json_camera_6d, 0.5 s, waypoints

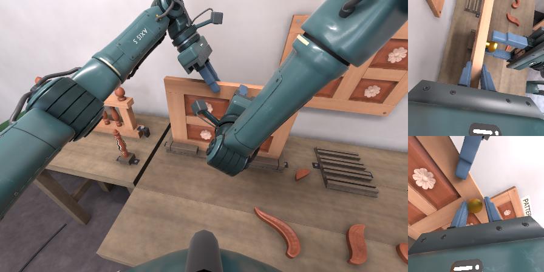R 92 -103 469, 25 -66 71, 28 -66 -70, 38. L 34 -140 495, 56 70 44, -23 65 -73, 20. Base. Head 0 42. Camera 501, 0 -74 -67
{"right": {"position": [0.092, -0.103, 0.469], "rotation": [-0.929, -0.369, -0.021, 0.276, -0.655, -0.703], "gripper": 0.038}, "left": {"position": [0.034, -0.140, 0.495], "rotation": [0.796, -0.301, -0.525, -0.234, 0.647, -0.726], "gripper": 0.020}, "base": [0.000, 0.000, 0.000], "head": [0.000, 0.733]}

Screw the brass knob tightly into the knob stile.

{"right": {"position": [0.093, -0.102, 0.470], "rotation": [-0.655, 0.430, 0.621, -0.715, -0.619, -0.325], "gripper": 0.038}, "left": {"position": [0.033, -0.140, 0.496], "rotation": [0.797, -0.302, -0.524, -0.234, 0.645, -0.728], "gripper": 0.000}, "base": [0.000, 0.000, 0.000], "head": [0.001, 0.731]}
